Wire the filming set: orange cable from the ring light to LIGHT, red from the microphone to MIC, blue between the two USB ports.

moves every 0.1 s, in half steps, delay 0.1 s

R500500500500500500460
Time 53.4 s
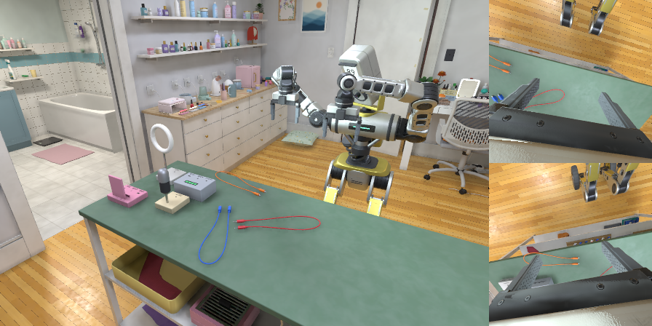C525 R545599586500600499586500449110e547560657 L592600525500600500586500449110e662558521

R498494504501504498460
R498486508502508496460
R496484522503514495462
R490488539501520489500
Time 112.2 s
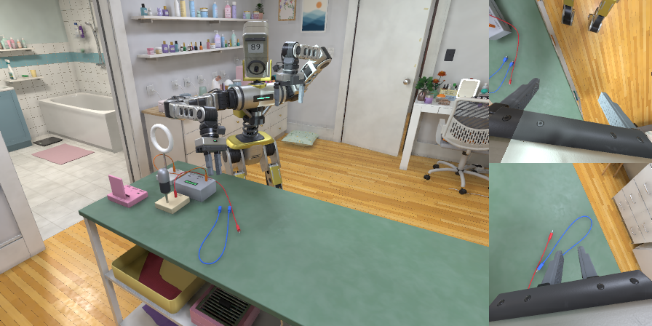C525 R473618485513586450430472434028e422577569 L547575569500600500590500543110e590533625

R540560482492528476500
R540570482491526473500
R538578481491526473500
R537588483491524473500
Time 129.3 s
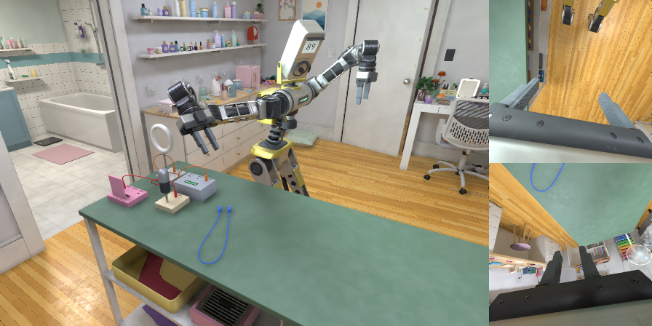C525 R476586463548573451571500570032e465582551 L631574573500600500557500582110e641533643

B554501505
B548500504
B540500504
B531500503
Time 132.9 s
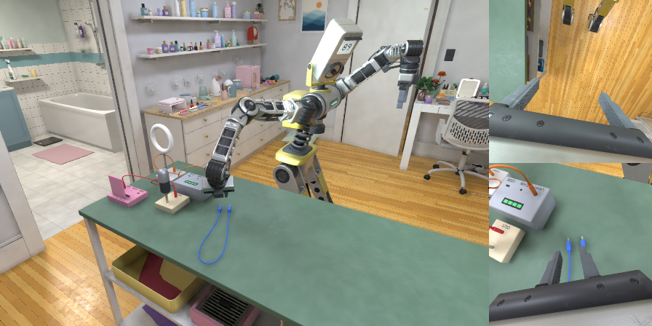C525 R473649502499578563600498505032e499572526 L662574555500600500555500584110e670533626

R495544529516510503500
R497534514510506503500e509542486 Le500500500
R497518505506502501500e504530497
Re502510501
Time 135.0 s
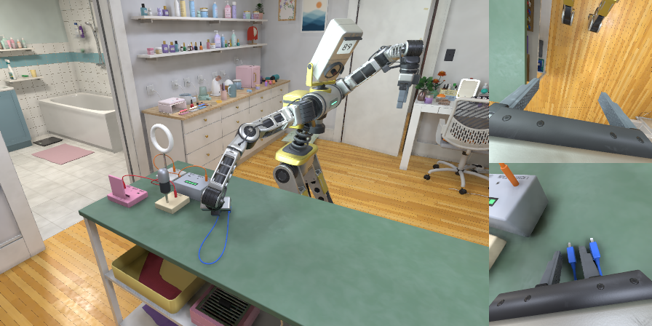C525 R471669510503569572600500496032e500595524 L662574555500600500555500584110e670533626

R500502496
hold
hold
R500502496500500500468
hold
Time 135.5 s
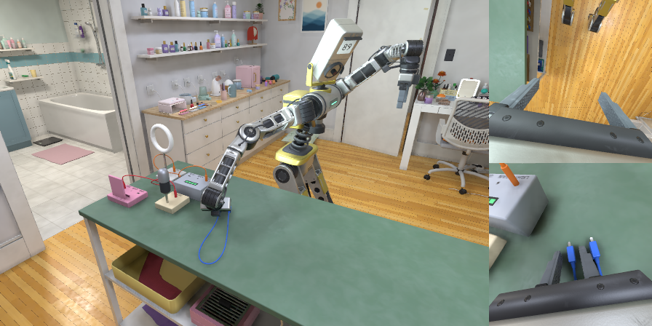C525 R471669509503569572600500496032e501595524 L662574555500600500555500584110e670533626

hold
hold
hold
hold
R498484499497500501500
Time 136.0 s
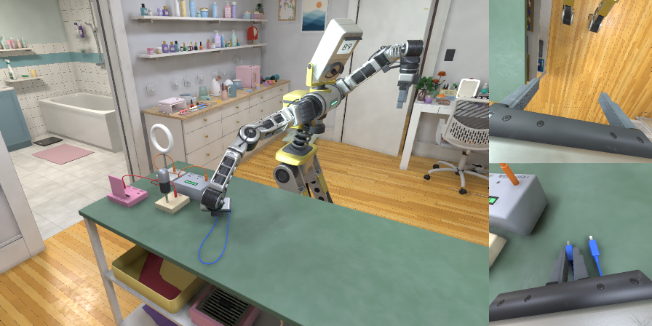C525 R471669509503569572600500496011e501596524 L662574555500600500555500584110e670533626

R500464496496502500500
R508446488494506504500
R518438477493508505500
R520450477493508505500
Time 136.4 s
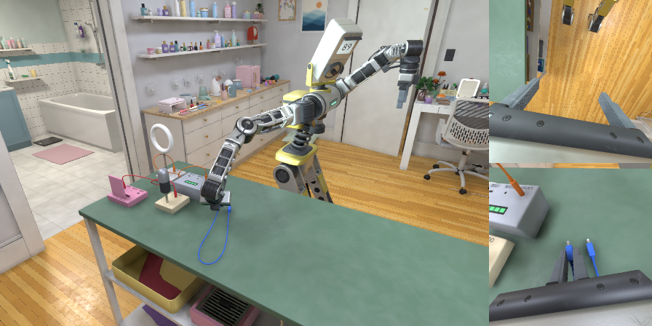C525 R472661507503572569600502493011e498589526 L662574555500600500555500584110e670533626

R519472478493508505500
R517482479493508505500e502476496 Le498500499
R517480479494508504500e513456482
R517480479494508504500e525444463
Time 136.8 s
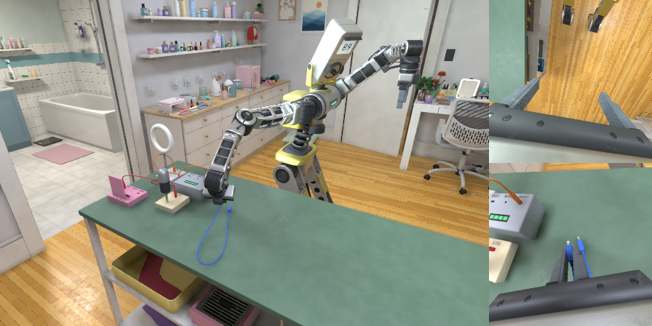C525 R476653501505576564599506486011e498578526 L662574555500600500555500584110e670533626

R517484479495508506500e532446462
R520484477493508505500e536446466
R524480474491508505500e538448467
R527476473489508504500e537452469
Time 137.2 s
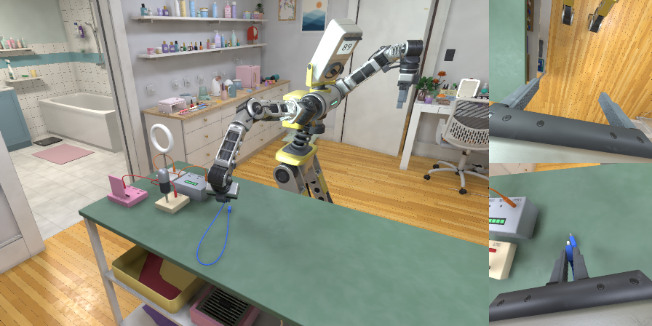C525 R480650497505579560598509481011e504569519 L662574555500600500555500584110e670533626

R527476471489508504500e540456473
R529472467488508506500e543454476
R540454459481508502500e545438486
R548436456474504499500e548418501
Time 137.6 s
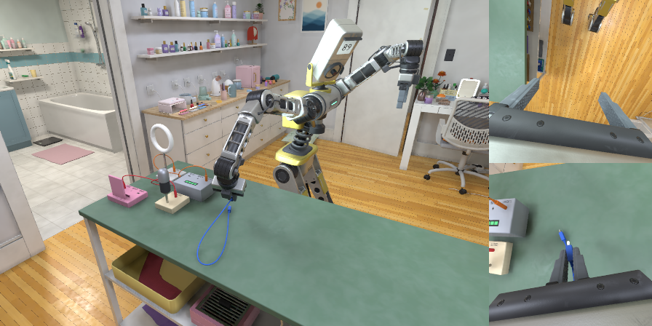C525 R488642488506586550596509473011e515555513 L662574555501600500555500584110e670533626

R545424466472494498500e550410515
R535422479472484498500e551410527
R521424493475478497500e550418533
R510432503477476498500e544430537
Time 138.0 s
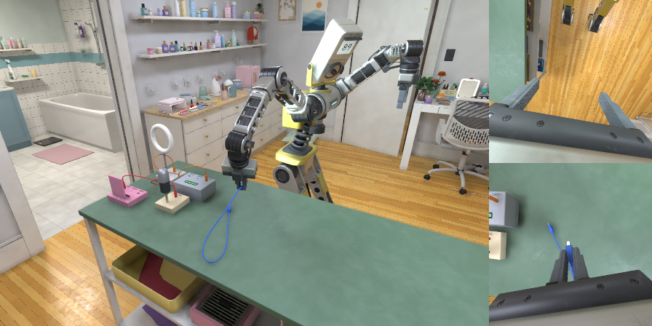C525 R496625483504595532598502482011e527535518 L662574555500600500555500584110e670533626

R504444506480478499500e533446538
R501456507483482498500e517460537
R499472506487488498500
R498484504491492500500
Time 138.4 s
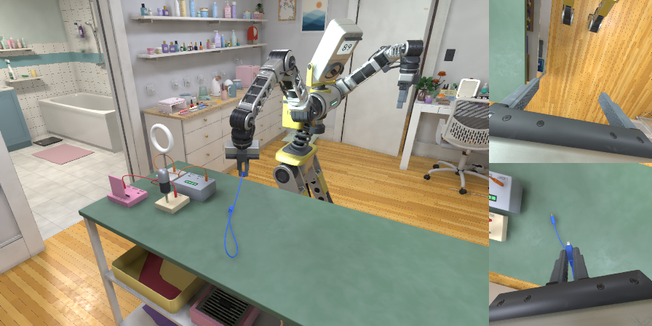C525 R496616484501598520600500494011e531527524 L662574555500600500555500584110e670533626

hold
R500498500
hold
hold
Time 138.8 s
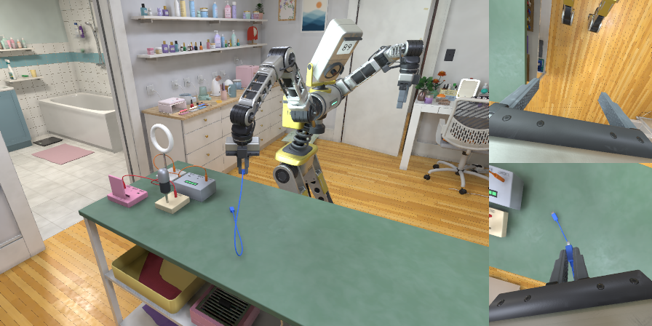C525 R496615485500598517600500497011e532525527 L662574555500600500555500584110e670533626

hold
B498500500
B493500500
B486500501
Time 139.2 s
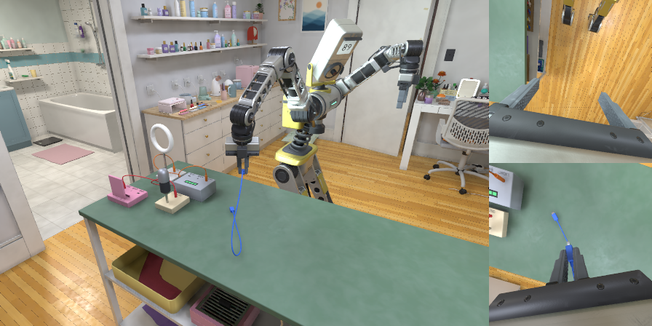C525 R496615485500598518600501497011e531525527 L662575556500600500555500584110e669533626

B478500502
B470500502
B463500503
B456500503
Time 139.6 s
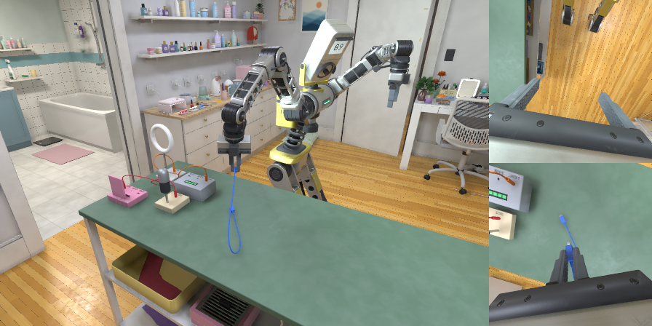C525 R488615490500598518600501497011e524525532 L653575562500600500554500584110e662533631

B450500503
B446500504
B441499504
B437499504
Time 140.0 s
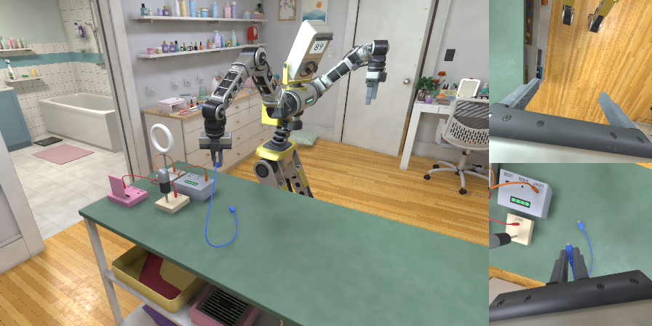C525 R467615503500598518600501499011e502525547 L632575577500600500553500585110e638533648

B434500505
B432500505
B431500505
B430500505
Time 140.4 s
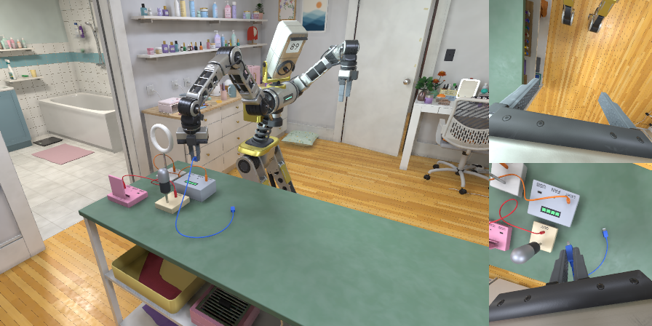C525 R447615516500598517600500500011e484525558 L610574592500600500552500585110e619533661

B430500505
B431499505
B433499505
B436500504
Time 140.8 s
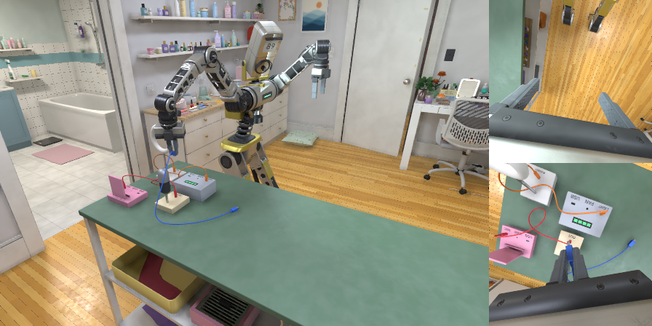C525 R419615533499598517600500502011e453525577 L581574611500600500551500586110e586533682

B440500504
B444500504
B449500504
B455500503
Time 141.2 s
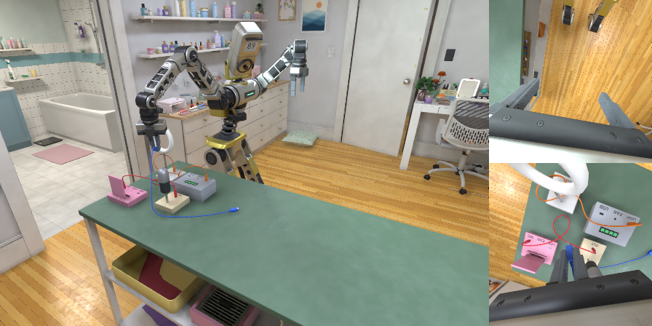C525 R401615543499598517600500503011e437525587 L563574624500600500550500587110e569533693

B462500503
B468500502
B475500502
B482500501
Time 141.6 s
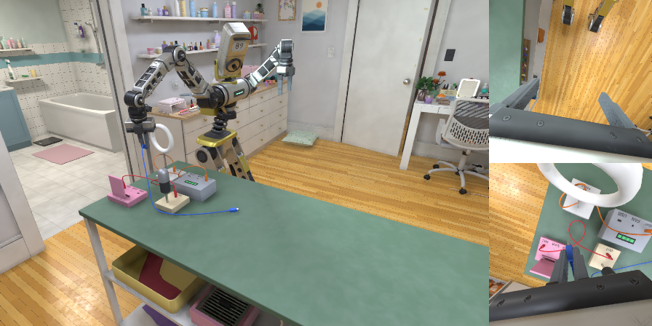C525 R388615551499598517600500504011e420525596 L548574633501600500549500587110e551533704

B490500500
hold
hold
R499482497497496501500
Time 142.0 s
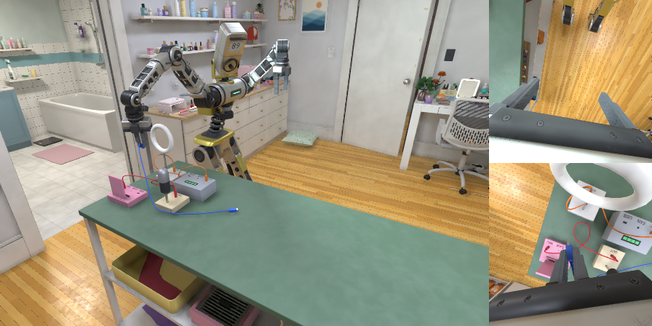C525 R385615553499598517600500504011e418525597 L546574634500600500549500587110e549533705

R498466495494492499500e508486515
R499462493489486495500e543486494
R500470487486480491500e581496461
R496484476483476489500e554506466
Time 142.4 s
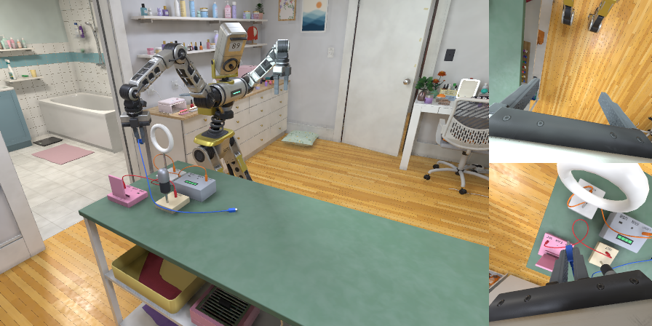C525 R385608551500599512599498512011e422523598 L546574634500600500549500587110e549533705

R493502472480474486500e493508492
R491520473482472482500
R491538469485472481500
R490560462488474479500
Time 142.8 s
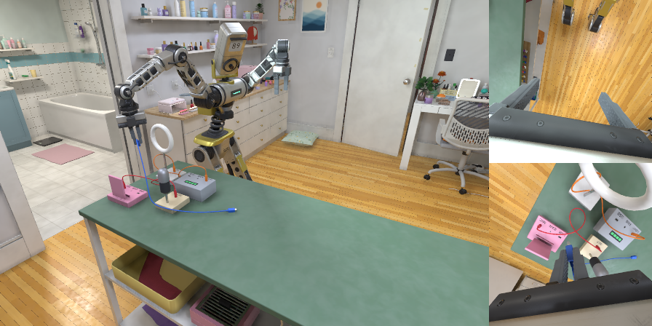C525 R384610545511599499594490532011e424524594 L546574634500600500549500587110e549533705

R488574461491476478500
R487574467485478480500
R490564475479480483500
R492546485474480485500
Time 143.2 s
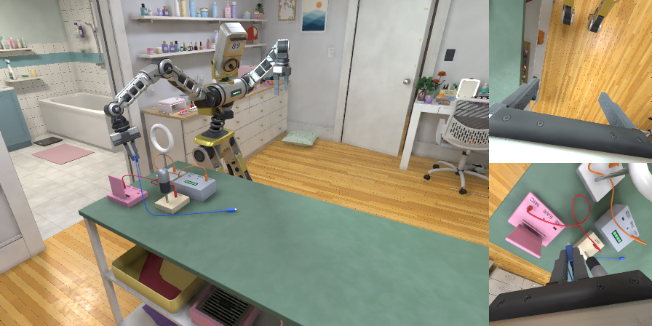C525 R381625538527596493584480550011e408536591 L546574634500600500549500587110e549533705

R492534489473480487500
R493528492472482489500
R494528495472482489500
R495528497472480489500
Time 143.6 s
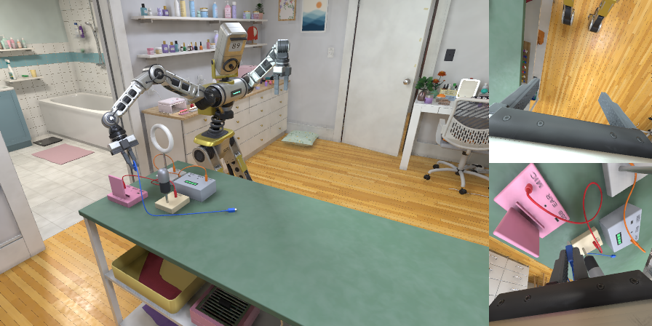C525 R380633535539590478573484566011e397544595 L546574634500600500549500587110e549533705

R495532497472480489500
R495540497472480489500e451556527
R496548498474480490500e453568524
R498558499479480492500
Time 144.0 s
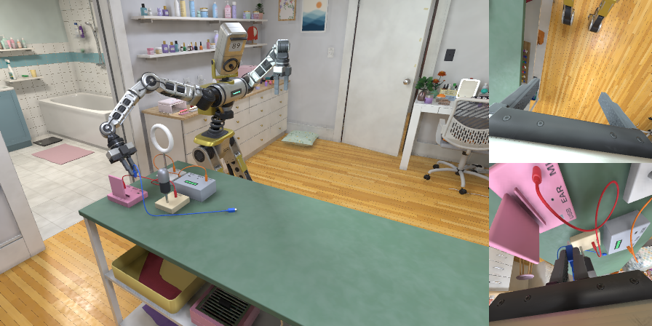C525 R379641535551580467561494579011e387554601 L546574634500600500549500587110e549533705

R498562499484484492500
R498554499489490495500
R500538500495494497500
R502520501
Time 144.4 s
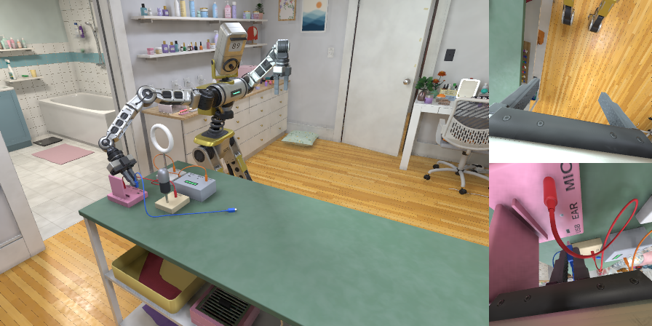C525 R379653534558573465552500586011e381569601 L546574634500600500549500587110e549533705

hold
hold
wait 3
R497500501
hold
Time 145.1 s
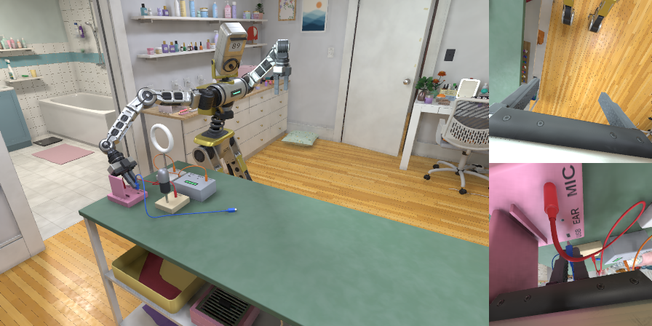C525 R379655534559573465551500586011e381572601 L546574634500600500549500587110e549533705

hold
hold
R499508502499500497500
R501514503
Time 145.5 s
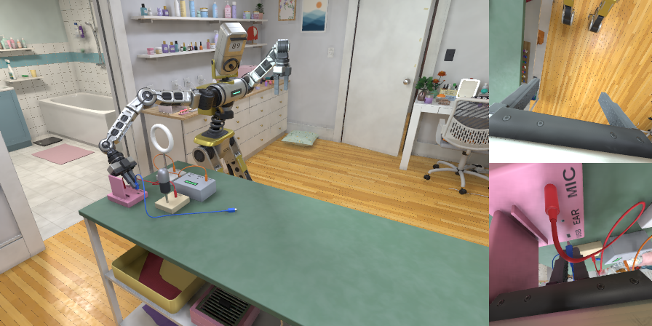C525 R378655535559573465551500586011e381572601 L546574634500600500549500587110e549533705

R501514503
R501510503
R500506500500498500500
hold
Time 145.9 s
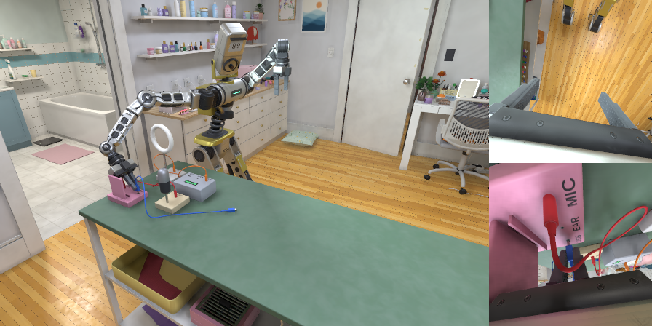C525 R379658535560572465551500586011e381575601 L546574634500600500549500587110e549533705

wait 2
R500500500
R500502500
R500504500e494510508
R500506500e494510513
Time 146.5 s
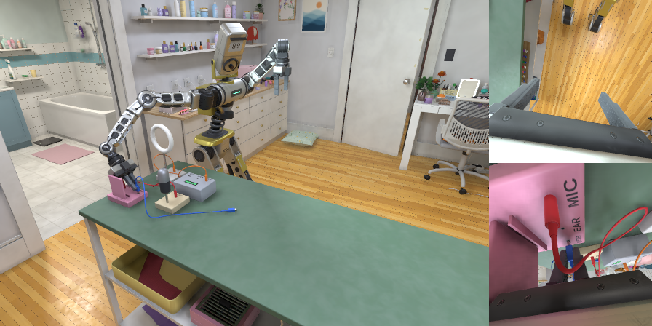C525 R379658535560572465551500586011e381575601 L546574634500600500549500587110e549533705

R500506500e495510506
R500508500e497508505
hold
hold
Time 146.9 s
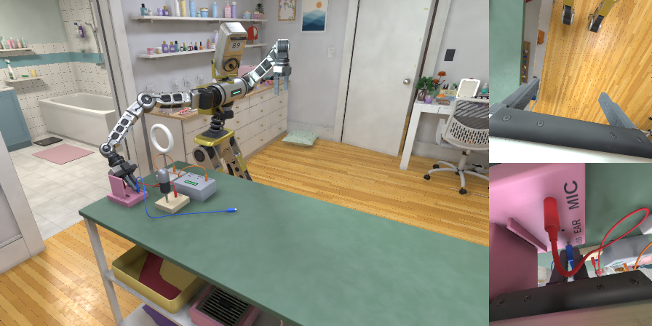C525 R379659535560572465551500586011e379577603 L546574634500600500549500587110e549533705

hold
R500512500
R500520500e497518505
R500522500e497518505
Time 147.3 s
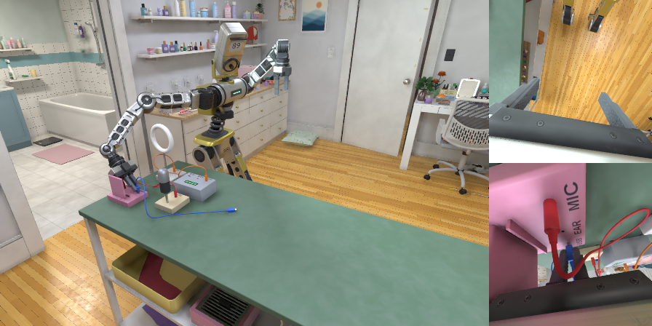C525 R379659535560571464551500586011e379578603 L546574635500600500549500587110e549533705

R500522500e497516505
R500516500e498512504
R500518500e499510502
Re498508504
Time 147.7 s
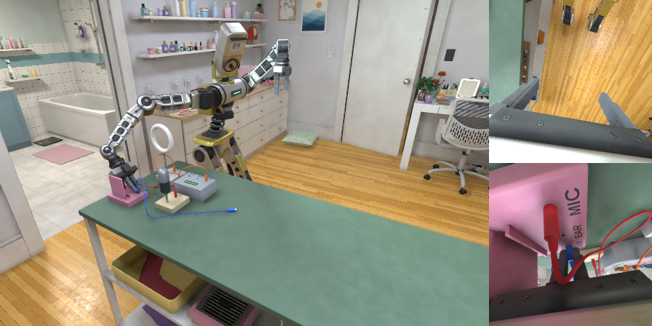C525 R379660535560571464551501586011e378581604 L546574635500600500549500587110e549533705

R500516500
R500510500
R500504500
R500500500
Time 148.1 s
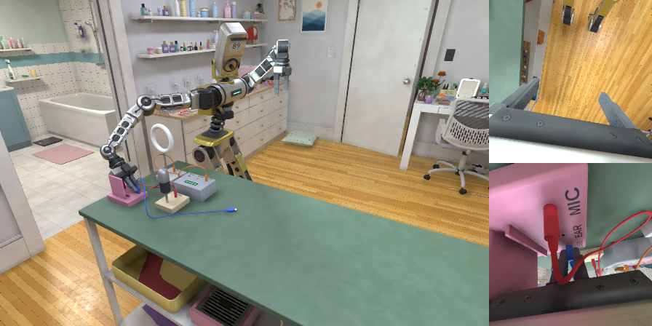C525 R379660535560571464551500586011e378581605 L546575635500600500549500587110e549533705

hold
hold
R500498500500500500521
hold
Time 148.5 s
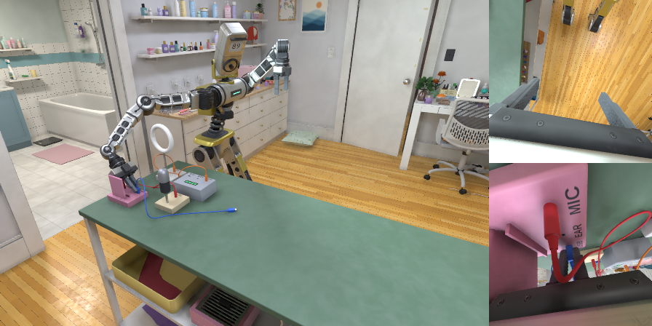C525 R379660535560572465551500586016e378581605 L546574634500600500549500587110e549533705

R500500500
hold
R499498502
R496484505
R493468510503500499500
R491450527505498498500
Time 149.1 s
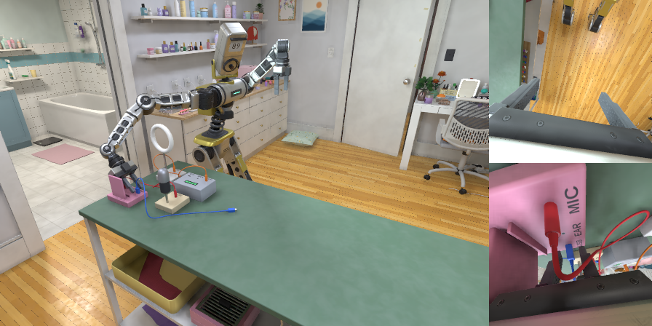C525 R378659535560572465551500586032e378579605 L546574634500600500549500587110e549533705

R490436544507496499500
R495422556510494498500
R501414558513492495500e502432537
R503406544513494495500
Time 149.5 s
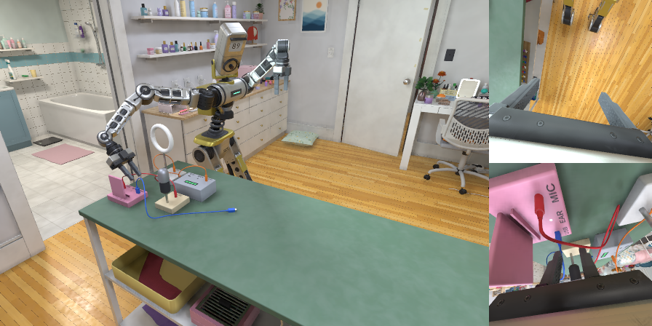C525 R377643546562573472548493588032e378563613 L546574634500600500549500587110e549533705

R501402525510496498500
R502398501505498498500
R502398481
R502400468500500500500
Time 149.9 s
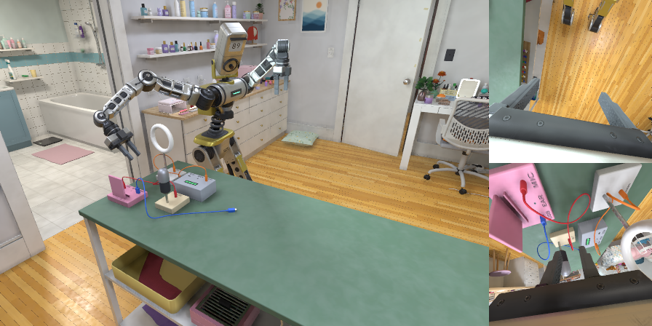C525 R377621549563574478546488588032e382550615 L546574634500600500549500587110e549533705

R500402460497502501500
R499404457495504502500
R498408454493504501500
R495416460491504500500
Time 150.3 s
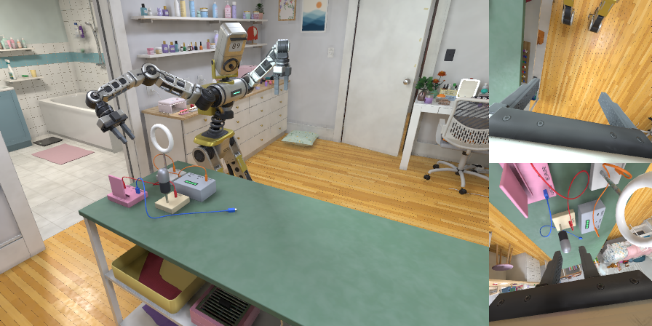C525 R377602542562575476547490588032e386546612 L546574634500600500549500587110e549533705

R492430471488504501500
R490454493487504500500
R488478510487504500500
R492494512
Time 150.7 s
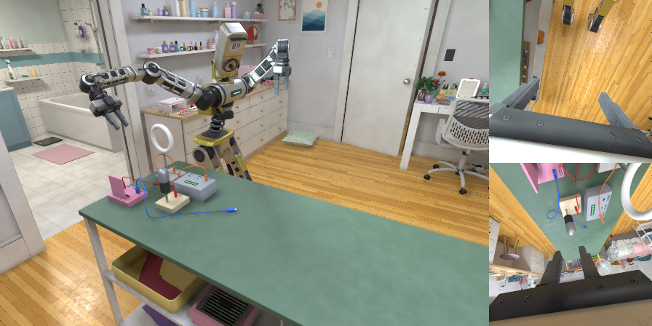C525 R375586537560573467550498587032e387543612 L546574634500600500549500587110e549533705

hold
hold
hold
hold
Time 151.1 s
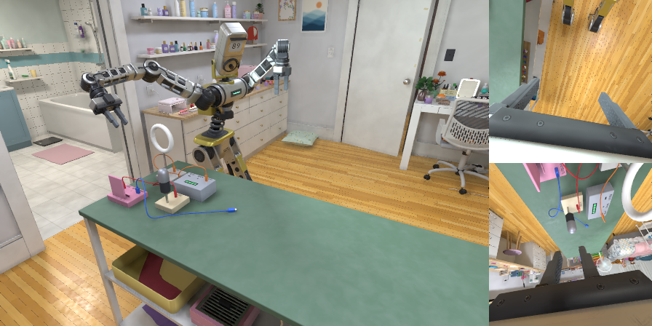C525 R374586538560572465551500586032e387543613 L546574634500600500549500587110e549533705

B505500500
B514500500
B525500500
R504500497 B535500500
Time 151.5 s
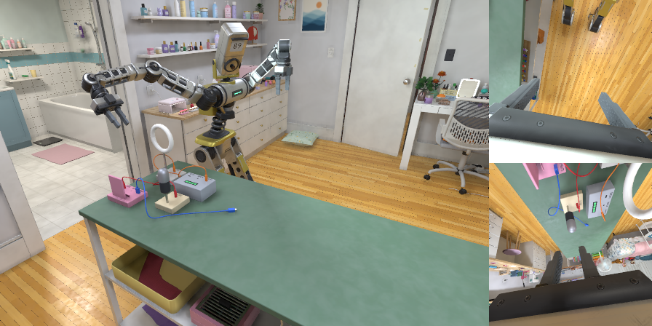C525 R377586536560572465551500586032e389543612 L549574633501600500549500587110e551533704

B544500500
B551500500
B557500500
B561500500
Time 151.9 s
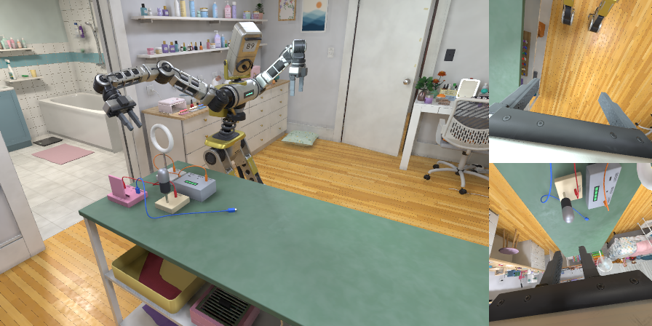C525 R395586526560572465551500586032e405543602 L567574622501600500549500587110e567533695

B565500500
B566500500
B566500500
B564500499
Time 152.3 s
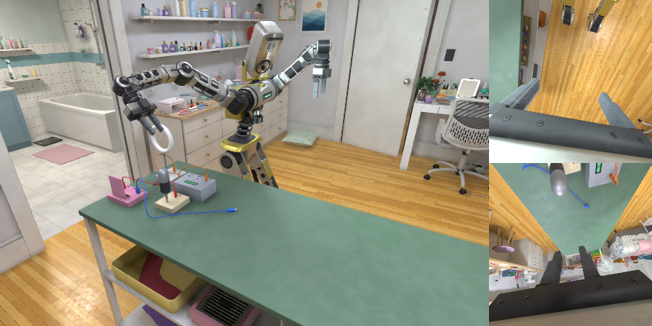C525 R421586511560572465551500586032e430543588 L592574608500600500549500587110e592533681

B561500499
B556500500
B549500500
B541500500
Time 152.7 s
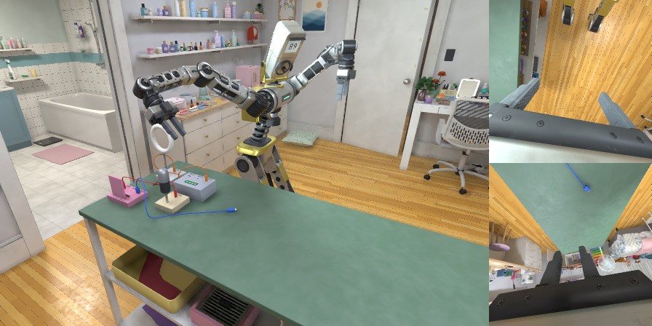C525 R443586498560572465551500586032e454543575 L615575595500600500549500587110e616533667

B533500500
B523500500
B513500500
B506500497
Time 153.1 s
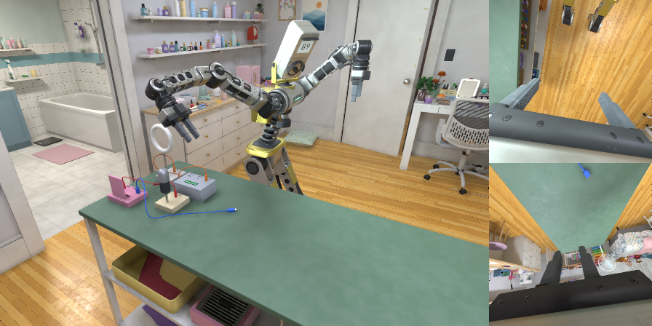C525 R455586492560572465551500586032e467543568 L627575588500600500549500587110e629533660

B511500485
B523499467
R503500499 L504502495 B535498452
B542498444
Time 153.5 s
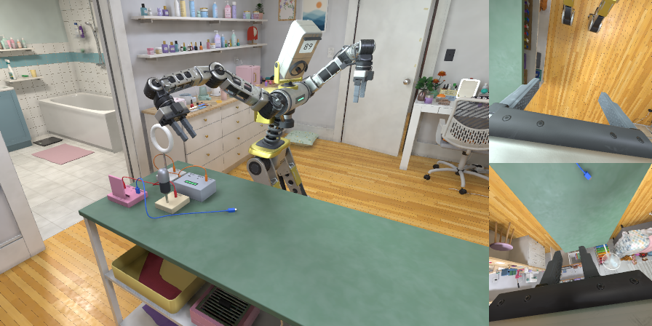C525 R450586495557572461557500582032e468543568 L628574580501600500555500584110e634533652

R498500499 B542498443
R497500501 B537499450
L497500501 B526499464
R500500500 B512500483
